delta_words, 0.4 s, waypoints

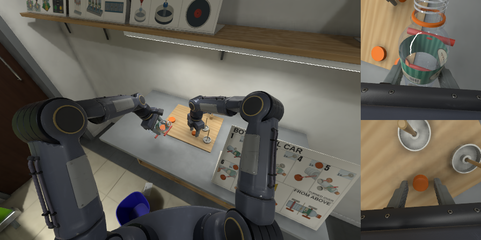R 87 645 523, 0 100 0, 48 0 -88, 48. L -112 565 486, 38 92 14, -28 25 -92, 57. Base. Camera 676, 0 72 70, 100 0 0

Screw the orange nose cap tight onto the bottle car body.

R down 4 tipaway 0 close 40 L right 0 close 10 B500500500
